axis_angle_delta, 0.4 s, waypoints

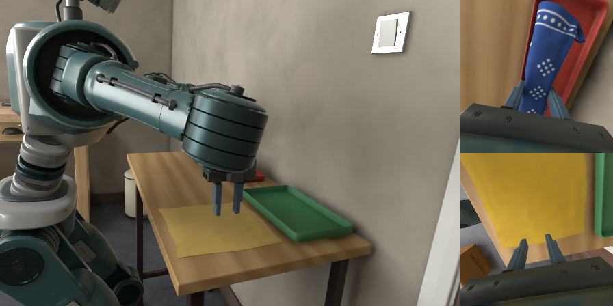R 331 -233 83, 0 -1 -100, 100 -5 0, 36. L 556 282 70, -1 1 -100, 100 -1 -1, 45. Base. Camera 54 -825 376, 41 88 -24, 91 -40 7

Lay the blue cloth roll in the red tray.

right position: -0.3 -2.2 -0.1; rotation: -0.99 0.11 -0.11 0.2
left position: 1.7 0.6 0.0; rotation: 0.45 -0.89 0.02 0.4; gripper: 4.3
base: 0.0 0.0 0.0
